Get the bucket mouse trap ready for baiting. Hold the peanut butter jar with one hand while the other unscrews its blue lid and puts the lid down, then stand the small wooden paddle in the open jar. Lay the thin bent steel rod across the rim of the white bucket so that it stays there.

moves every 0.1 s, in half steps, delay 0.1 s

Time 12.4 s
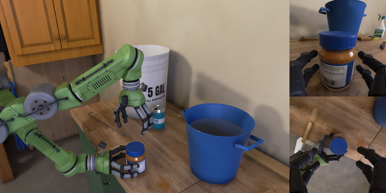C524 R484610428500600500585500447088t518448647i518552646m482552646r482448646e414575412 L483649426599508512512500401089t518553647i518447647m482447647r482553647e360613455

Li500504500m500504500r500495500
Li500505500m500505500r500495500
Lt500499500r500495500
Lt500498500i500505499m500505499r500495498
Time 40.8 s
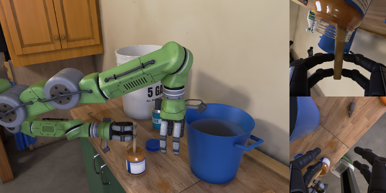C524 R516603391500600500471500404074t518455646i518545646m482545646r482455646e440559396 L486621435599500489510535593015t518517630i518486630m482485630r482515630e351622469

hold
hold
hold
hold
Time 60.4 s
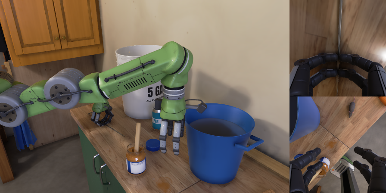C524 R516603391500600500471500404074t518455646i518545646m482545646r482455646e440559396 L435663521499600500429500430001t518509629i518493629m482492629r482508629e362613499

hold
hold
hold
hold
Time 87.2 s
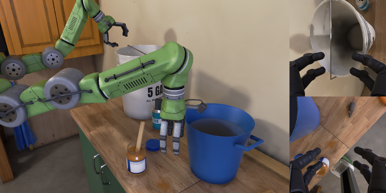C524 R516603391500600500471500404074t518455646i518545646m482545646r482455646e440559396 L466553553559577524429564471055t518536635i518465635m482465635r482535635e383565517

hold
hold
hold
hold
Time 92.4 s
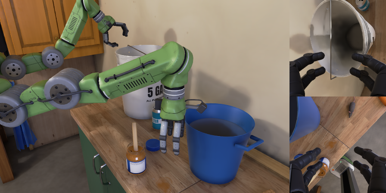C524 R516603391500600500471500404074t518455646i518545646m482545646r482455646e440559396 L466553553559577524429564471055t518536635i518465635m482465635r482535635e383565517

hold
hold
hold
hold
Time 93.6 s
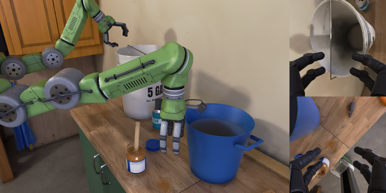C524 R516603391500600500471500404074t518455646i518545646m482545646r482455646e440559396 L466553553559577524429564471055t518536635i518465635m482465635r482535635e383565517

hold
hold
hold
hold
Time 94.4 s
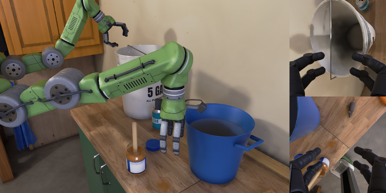C524 R516603391500600500471500404074t518455646i518545646m482545646r482455646e440559396 L466553553559577524429564471055t518536635i518465635m482465635r482535635e383565517

hold
hold
hold
hold
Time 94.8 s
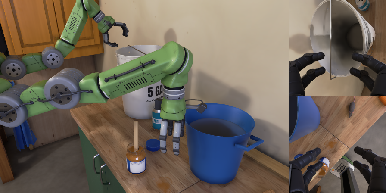C524 R516603391500600500471500404074t518455646i518545646m482545646r482455646e440559396 L466553553559577524429564471055t518536635i518465635m482465635r482535635e383565517

hold
hold
hold
hold
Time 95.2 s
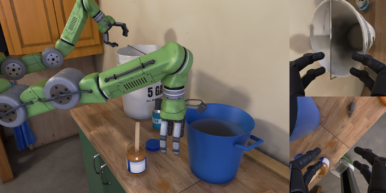C524 R516603391500600500471500404074t518455646i518545646m482545646r482455646e440559396 L466553553559577524429564471055t518536635i518465635m482465635r482535635e383565517

hold
hold
hold
hold
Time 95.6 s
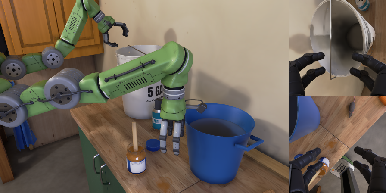C524 R516603391500600500471500404074t518455646i518545646m482545646r482455646e440559396 L466553553559577524429564471055t518536635i518465635m482465635r482535635e383565517

hold
hold
hold
hold
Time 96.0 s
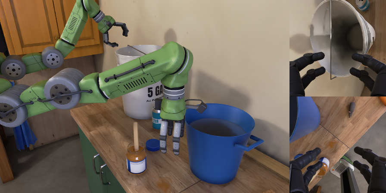C524 R516603391500600500471500404074t518455646i518545646m482545646r482455646e440559396 L466553553559577524429564471055t518536635i518465635m482465635r482535635e383565517

hold
hold
hold
hold
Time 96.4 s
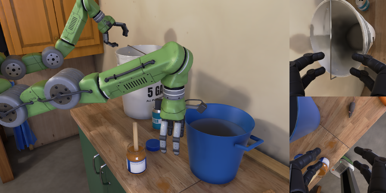C524 R516603391500600500471500404074t518455646i518545646m482545646r482455646e440559396 L466553553559577524429564471055t518536635i518465635m482465635r482535635e383565517

hold
hold
hold
hold
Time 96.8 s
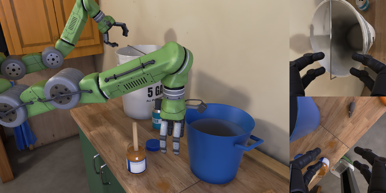C524 R516603391500600500471500404074t518455646i518545646m482545646r482455646e440559396 L466553553559577524429564471055t518536635i518465635m482465635r482535635e383565517

hold
hold
hold
hold
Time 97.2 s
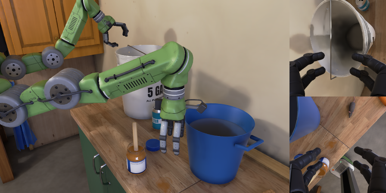C524 R516603391500600500471500404074t518455646i518545646m482545646r482455646e440559396 L466553553559577524429564471055t518536635i518465635m482465635r482535635e383565517

hold
hold
hold
hold
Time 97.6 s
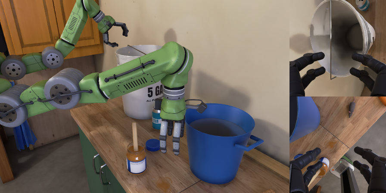C524 R516603391500600500471500404074t518455646i518545646m482545646r482455646e440559396 L466553553559577524429564471055t518536635i518465635m482465635r482535635e383565517

hold
hold
hold
hold
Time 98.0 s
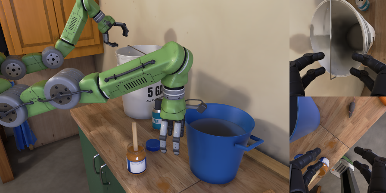C524 R516603391500600500471500404074t518455646i518545646m482545646r482455646e440559396 L466553553559577524429564471055t518536635i518465635m482465635r482535635e383565517

hold
hold
hold
hold
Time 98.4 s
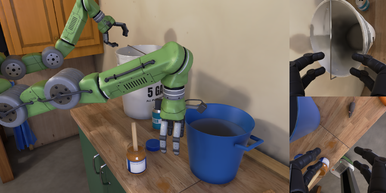C524 R516603391500600500471500404074t518455646i518545646m482545646r482455646e440559396 L466553553559577524429564471055t518536635i518465635m482465635r482535635e383565517

hold
hold
hold
hold
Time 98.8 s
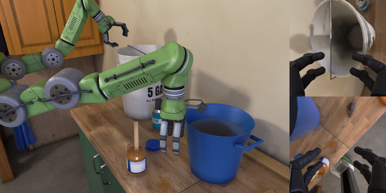C524 R516603391500600500471500404074t518455646i518545646m482545646r482455646e440559396 L466553553559577524429564471055t518536635i518465635m482465635r482535635e383565517

hold
hold
hold
hold
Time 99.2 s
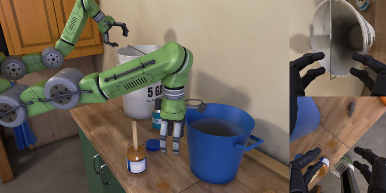C524 R516603391500600500471500404074t518455646i518545646m482545646r482455646e440559396 L466553553559577524429564471055t518536635i518465635m482465635r482535635e383565517

hold
hold
hold
hold
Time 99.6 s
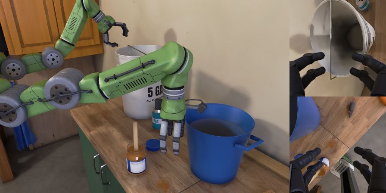C524 R516603391500600500471500404074t518455646i518545646m482545646r482455646e440559396 L466553553559577524429564471055t518536635i518465635m482465635r482535635e383565517

hold
hold
hold
hold
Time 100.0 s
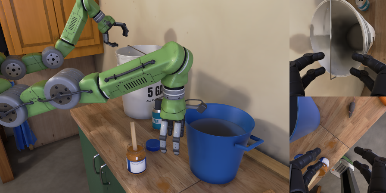C524 R516603391500600500471500404074t518455646i518545646m482545646r482455646e440559396 L466553553559577524429564471055t518536635i518465635m482465635r482535635e383565517

hold
hold
hold
hold
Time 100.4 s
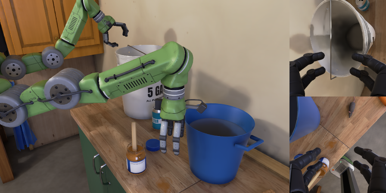C524 R516603391500600500471500404074t518455646i518545646m482545646r482455646e440559396 L466553553559577524429564471055t518536635i518465635m482465635r482535635e383565517

hold
hold
hold
hold
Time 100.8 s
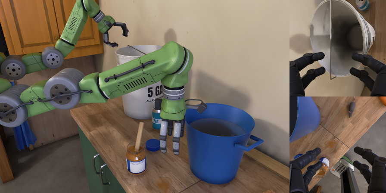C524 R516603391500600500471500404074t518455646i518545646m482545646r482455646e440559396 L466553553559577524429564471055t518536635i518465635m482465635r482535635e383565517

hold
hold
hold
hold
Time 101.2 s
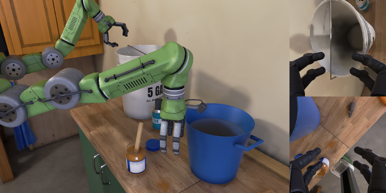C524 R516603391500600500471500404074t518455646i518545646m482545646r482455646e440559396 L466553553559577524429564471055t518536635i518465635m482465635r482535635e383565517

hold
hold
hold
hold
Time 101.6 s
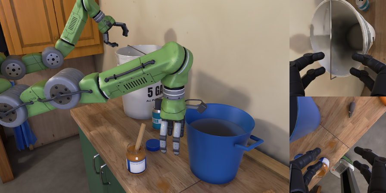C524 R516603391500600500471500404074t518455646i518545646m482545646r482455646e440559396 L466553553559577524429564471055t518536635i518465635m482465635r482535635e383565517

hold
hold
hold
hold
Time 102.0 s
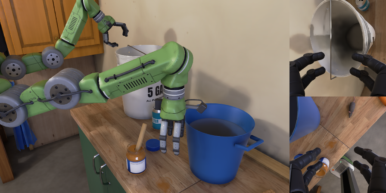C524 R516603391500600500471500404074t518455646i518545646m482545646r482455646e440559396 L466553553559577524429564471055t518536635i518465635m482465635r482535635e383565517

hold
hold
hold
hold
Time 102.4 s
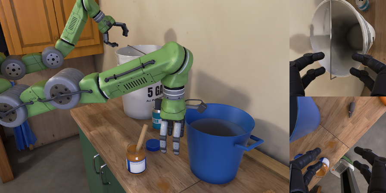C524 R516603391500600500471500404074t518455646i518545646m482545646r482455646e440559396 L466553553559577524429564471055t518536635i518465635m482465635r482535635e383565517

hold
hold
hold
hold
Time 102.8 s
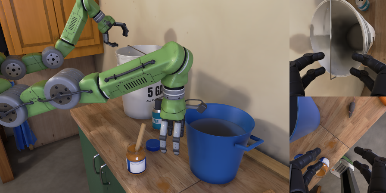C524 R516603391500600500471500404074t518455646i518545646m482545646r482455646e440559396 L466553553559577524429564471055t518536635i518465635m482465635r482535635e383565517

hold
hold
hold
hold
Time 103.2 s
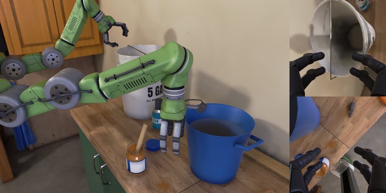C524 R516603391500600500471500404074t518455646i518545646m482545646r482455646e440559396 L466553553559577524429564471055t518536635i518465635m482465635r482535635e383565517

hold
hold
hold
hold
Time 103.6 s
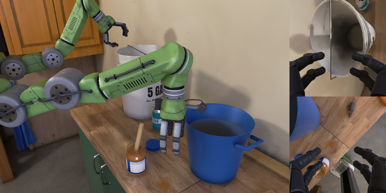C524 R516603391500600500471500404074t518455646i518545646m482545646r482455646e440559396 L466553553559577524429564471055t518536635i518465635m482465635r482535635e383565517

hold
hold
hold
hold
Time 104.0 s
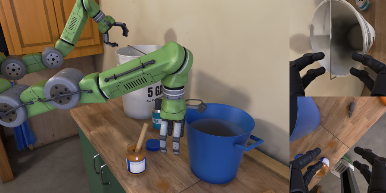C524 R516603391500600500471500404074t518455646i518545646m482545646r482455646e440559396 L466553553559577524429564471055t518536635i518465635m482465635r482535635e383565517

hold
hold
hold
hold
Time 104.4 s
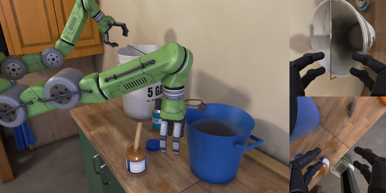C524 R516603391500600500471500404074t518455646i518545646m482545646r482455646e440559396 L466553553559577524429564471055t518536635i518465635m482465635r482535635e383565517

hold
hold
hold
hold
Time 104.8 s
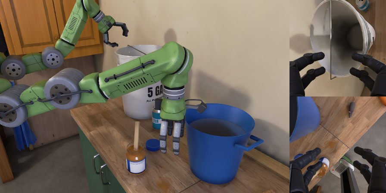C524 R516603391500600500471500404074t518455646i518545646m482545646r482455646e440559396 L466553553559577524429564471055t518536635i518465635m482465635r482535635e383565517

hold
hold
hold
hold
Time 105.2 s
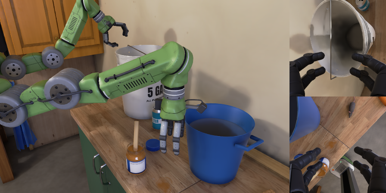C524 R516603391500600500471500404074t518455646i518545646m482545646r482455646e440559396 L466553553559577524429564471055t518536635i518465635m482465635r482535635e383565517

hold
hold
R488498510500508500500t500498500i500503500m500503500r500498500
R477498522500520500500t500492500i500508500m500508500r500492500
